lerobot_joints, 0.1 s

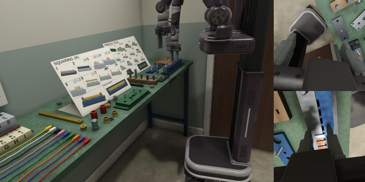R joints 20 24 47 102 1 6 84, 337 -289 887, 1 0 -100, -97 25 -1, 31. L joints -11 10 16 123 1 32 47, 352 130 1062, -1 -1 -100, 59 -81 0, 94. Torso joints 790. Base. Camera 168 1292 1263, 29 -88 -37, -96 -28 -8
{"right_j1.pos": 19.9, "right_j2.pos": 24.5, "right_j3.pos": 47.0, "right_j4.pos": 102.2, "right_j5.pos": 1.0, "right_j6.pos": 6.0, "right_j7.pos": 83.8, "right_grip.pos": 33, "left_j1.pos": -11.0, "left_j2.pos": 9.8, "left_j3.pos": 15.7, "left_j4.pos": 122.9, "left_j5.pos": 0.7, "left_j6.pos": 31.9, "left_j7.pos": 46.6, "left_grip.pos": 100, "t1.pos": 790.5, "forward.pos": 0.0, "left.pos": 0.0, "turn_left.pos": 0.0}

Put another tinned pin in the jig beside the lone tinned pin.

{"right_j1.pos": 20.9, "right_j2.pos": 25.1, "right_j3.pos": 45.7, "right_j4.pos": 100.8, "right_j5.pos": 0.8, "right_j6.pos": 8.0, "right_j7.pos": 83.0, "right_grip.pos": 33, "left_j1.pos": -11.1, "left_j2.pos": 9.8, "left_j3.pos": 15.7, "left_j4.pos": 122.8, "left_j5.pos": 0.7, "left_j6.pos": 31.9, "left_j7.pos": 46.7, "left_grip.pos": 100, "t1.pos": 790.5, "forward.pos": 0.0, "left.pos": 0.0, "turn_left.pos": 0.0}
